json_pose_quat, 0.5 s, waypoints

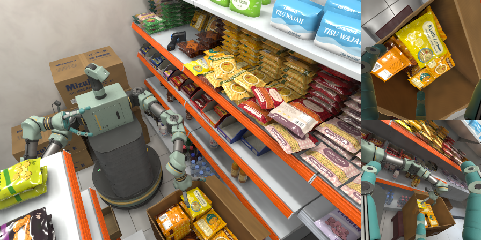R 282 -113 1045, 26 96 -7, 97 -26 3, 142, tips 0 -82 147, 71 41 147, -71 41 147. L 668 205 664, 7 17 -98, -1 98 17, 142, tips 0 105 133, 63 -37 147, -63 -37 147. Camera 1256 -80 1764, -67 32 -67, 48 88 -7
{"right": {"position": [0.282, -0.113, 1.045], "rotation": [0.406, -0.573, -0.454, -0.548], "gripper": 0.142, "thumb": [0.000, -0.082, 0.147], "index": [0.071, 0.041, 0.147], "middle": [-0.071, 0.041, 0.147]}, "left": {"position": [0.668, 0.205, 0.664], "rotation": [0.035, -0.003, 0.996, 0.088], "gripper": 0.142, "thumb": [0.000, 0.105, 0.133], "index": [0.063, -0.037, 0.147], "middle": [-0.063, -0.037, 0.147]}}

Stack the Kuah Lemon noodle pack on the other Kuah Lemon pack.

{"right": {"rotation": [0.405, -0.573, -0.454, -0.548]}, "left": {"position": [0.680, 0.208, 0.556], "rotation": [0.026, 0.005, 1.000, 0.006], "thumb": [0.000, 0.105, 0.132], "index": [0.064, -0.037, 0.146], "middle": [-0.064, -0.037, 0.146]}}
